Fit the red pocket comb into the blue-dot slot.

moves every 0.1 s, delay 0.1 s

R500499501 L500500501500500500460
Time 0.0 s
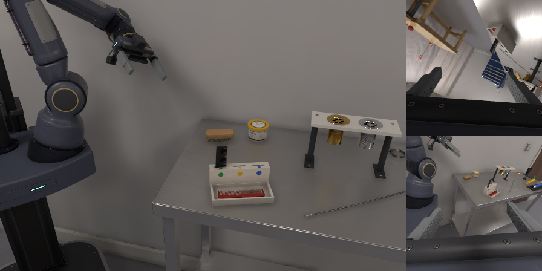C530 R382577388572529564570470435110e295534409 L462594498548544425564540565110e382525502

L501500498502502499460
L504500495504506497460
L508501489508512494500
R500500501 L512503484512516491460
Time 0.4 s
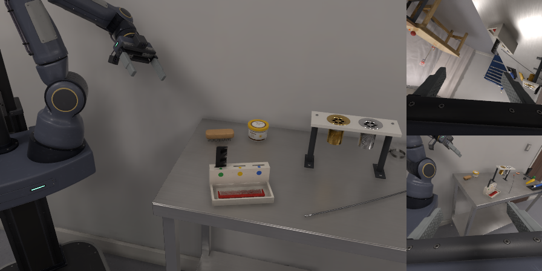C530 R382577388572528564570470435110e295534409 L464594495542548423574531560073e383525504

L515505479516521489460
L517506477518524488463
L518507477519525487500
L518508477519525487500
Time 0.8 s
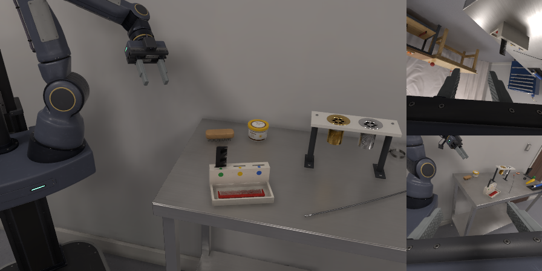C530 R383577388572528564570470435110e295534409 L470596487528560425591508540034e389524509

L518508477519525487500
L519510477519525487500
L519510478518525487500
L519511479518525487500
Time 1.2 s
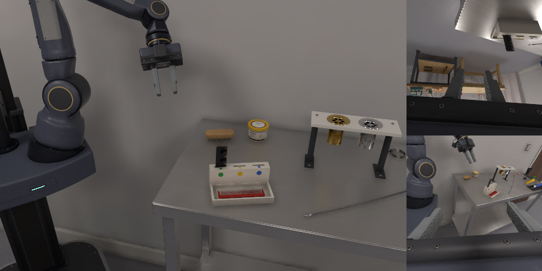C530 R383577388572528564570470435110e295534409 L479601476513577438598482499033e399524513

L520512479519525486500
L521513479519525486500
L520513480518524487500
L521514479519525487500
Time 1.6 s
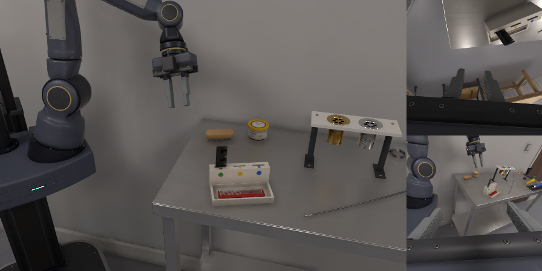C530 R383577388572529564570470435110e295534409 L488607467510589456586471459033e411524514

L521514480518525487500
L522515479519525486500
L521516480518524487500
L522517479519525487500
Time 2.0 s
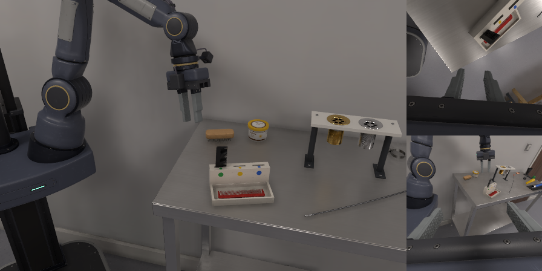C530 R383577388572529564570470435110e295534409 L496612459514596475563472428033e426527513

L523517480519525487500
L523517480519525486500
L522517481518524487500
L521517481517523488500
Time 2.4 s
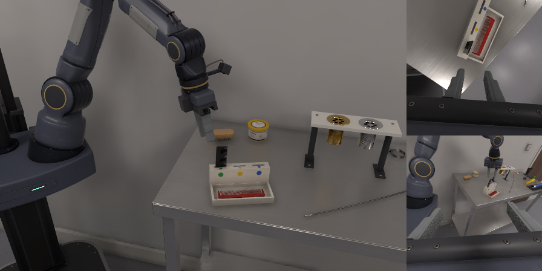C530 R383577388572529564570470435110e295534409 L506620451525597494529486405033e441532507

L517514484514519490500
L512510489510513492500
L506505495505507495500
L503502499502503498500
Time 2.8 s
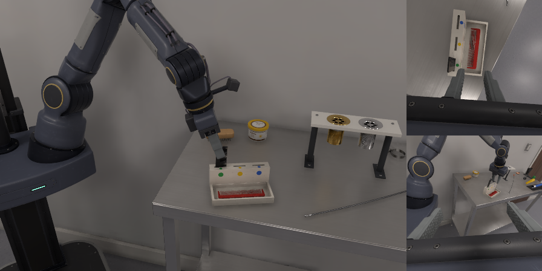C530 R383577388572529564570470435110e295534409 L511624445535594502508499400033e448536501

hold
hold
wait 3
L498498502
hold
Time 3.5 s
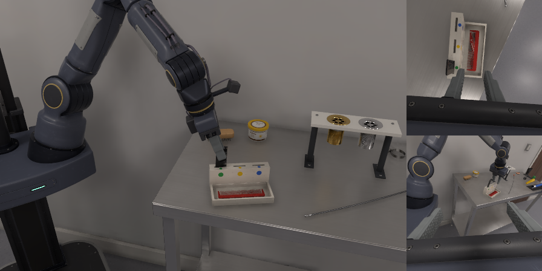C530 R383577388572529564570470435110e295534409 L512624446535593503508500400033e448536501

hold
hold
L501506500500500497500
L503513501501500493500
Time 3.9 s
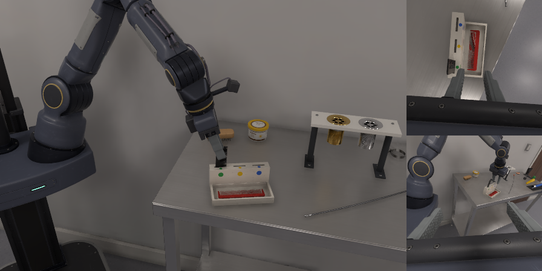C530 R383577388572529564570470435110e295534409 L512624446536593503508500400033e448536501

L505523502501500488500
L507529502501500485500e510507489
L506533501501500484500e514510485
L506532500501500485500
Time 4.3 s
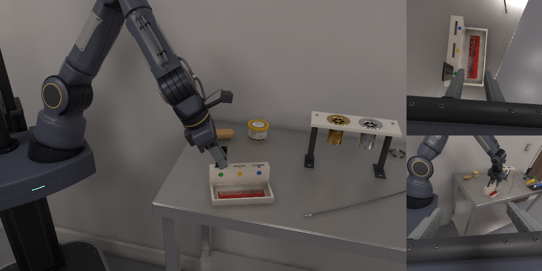C530 R383578388572529564570470435110e295534409 L514635446551586504508500400033e452538497

L503527499501501488500
L501519500500501493500
L500510501
hold
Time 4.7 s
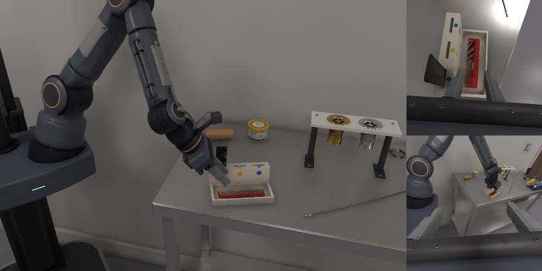C530 R383577388572529564570470435110e295534409 L516645446563578505507500400033e456542491

hold
hold
L500508501500499499500
L500517501
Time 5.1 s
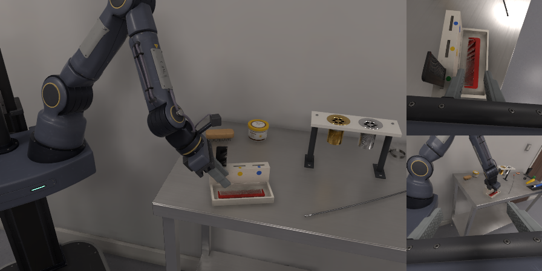C530 R383577388572528564570470435110e295534409 L516648446563577505508500400033e457542491

L499520502
L499517503
L499513503
L499510502
